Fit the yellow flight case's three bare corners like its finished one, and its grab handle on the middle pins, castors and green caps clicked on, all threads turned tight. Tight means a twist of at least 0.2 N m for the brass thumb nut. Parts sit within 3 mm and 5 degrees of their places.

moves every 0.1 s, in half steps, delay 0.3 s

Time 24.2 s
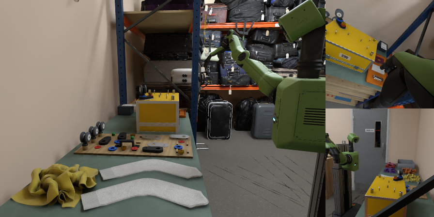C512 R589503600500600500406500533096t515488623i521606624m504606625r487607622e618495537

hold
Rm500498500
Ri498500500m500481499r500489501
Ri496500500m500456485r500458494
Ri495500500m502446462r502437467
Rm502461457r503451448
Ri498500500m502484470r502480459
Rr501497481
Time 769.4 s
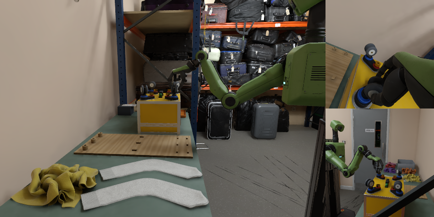C512 R518530540477597500409478535040t515519624i523574626m502573625r490543556e592548521

Rm502500500r500499505
R500496500r500499504
R500490500r500499503
R500472500t500501500
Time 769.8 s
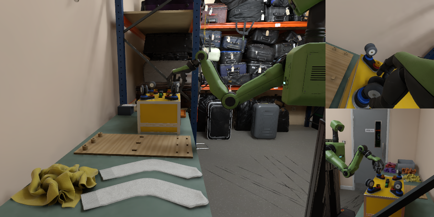C512 R518531540477597500409479535054t515512624i524581625m505581625r490541562e592548521

R500450500
R500428500
R500412500
R500406500500500500500
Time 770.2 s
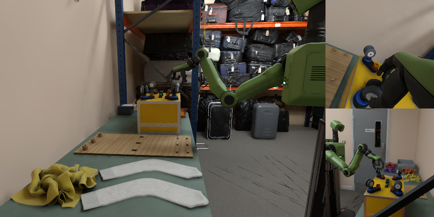C512 R518526540477597500409479535054t515512624i524581625m506581625r490540566e591546522

R500406500
R500424498
R500448498
R500472500
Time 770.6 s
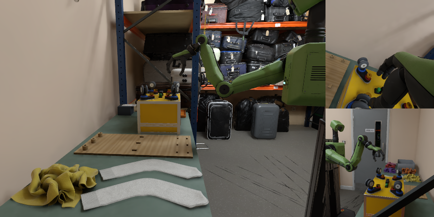C512 R518507541477597500409479535054t515512624i524581625m506581625r490540566e584532524

hold
hold
R500500500
hold
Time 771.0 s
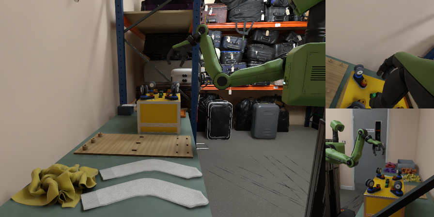C512 R518497540477597500409479535054t515512624i524581625m506581625r490540566e581521525

hold
hold
hold
hold
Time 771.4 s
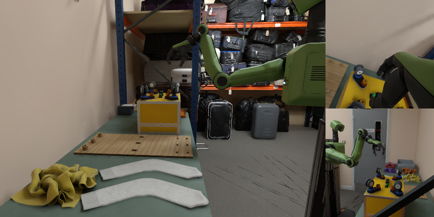C512 R518497540477597500409479535054t515512624i524581625m506581625r490540566e581521525

hold
hold
hold
hold
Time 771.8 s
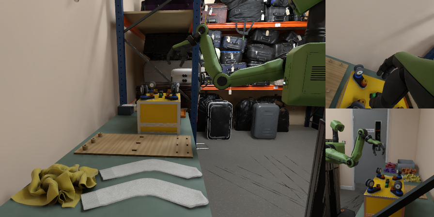C512 R518497540477597500409479535054t515512624i524581625m506581625r490540566e581521525

done
